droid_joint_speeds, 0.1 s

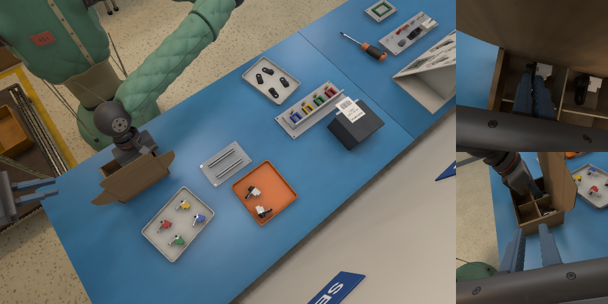R joints 91 65 -76 112 -49 54 -42, 727 -215 1053, 15 85 -50, 99 -17 0, 20. L joints 108 30 -101 109 -102 77 80, 786 0 932, 44 -1 -90, -2 -100 0, 5. Torso joints 481. Base. Camera 1102 27 1692, -27 24 -93, 61 79 3

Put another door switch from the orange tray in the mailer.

[0.00, 0.00, 0.00, 0.00, 0.00, 0.00, 0.00, 0.82, 0.00, 0.00, 0.00, 0.00, 0.00, 0.00, 0.00, 0.82, 0.000, 0.000, 0.000, 0.00]
